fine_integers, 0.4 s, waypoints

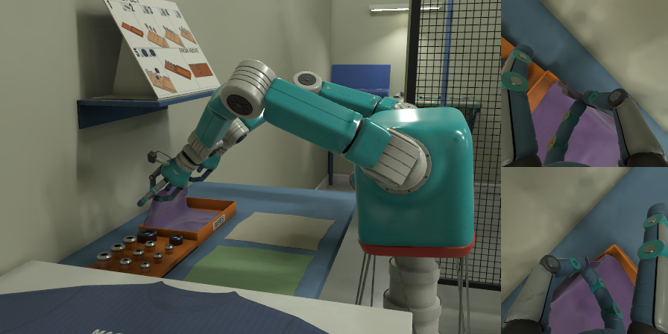R 673 -65 115, 71 1 -70, -70 -1 -71, 0, tips 0 -7 120, 85 0 117, 0 4 119, -75 0 122. L 669 143 112, 70 1 -71, 71 1 70, 0, tips 0 7 121, 75 0 122, 0 -6 120, -75 0 122. Base. Camera -11 1328 488, 32 -92 -22, -95 -32 -1
67303,-6481,11485,-17680,17423,-7226,0,0,-691,12027,8529,0,11733,0,449,11867,-7518,0,12189,66864,14289,11247,17518,17839,7302,0,0,696,12093,7504,0,12155,0,-603,12019,-7533,0,12174,0,0,0

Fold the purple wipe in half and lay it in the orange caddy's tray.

67394,-6480,11318,-17681,17415,-7232,12,0,22,11613,8514,0,11776,0,-570,11199,-7525,0,12135,66955,14290,11081,17503,17839,7312,0,0,-260,11501,7502,0,12153,0,704,11184,-7566,0,12160,1,-2,6
